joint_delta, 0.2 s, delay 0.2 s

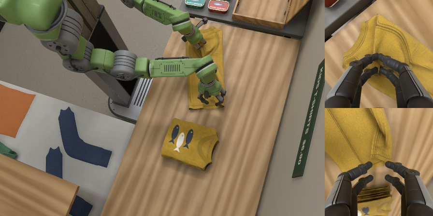R joints -14 -9 60 46 25 -108 46, 545 -123 866, 17 -12 -98, 99 5 16, 29, tips 19 -22 147, 18 23 146, -18 22 146, -18 -22 146. L joints -22 -23 27 101 121 122 -64, 395 153 839, 20 24 -95, 77 -64 0, 0, tips 18 3 147, 18 -5 148, -18 -8 146, -18 8 145. Torso joints 770. Base. Camera 657 -511 2052, -25 23 -94, 93 33 -17

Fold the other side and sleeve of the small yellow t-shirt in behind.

R470628453363491435662498t500501500i500500500m500500500r500500500 L500500500500500501500500t500470479i500545464m500540471r500461472 B500500500
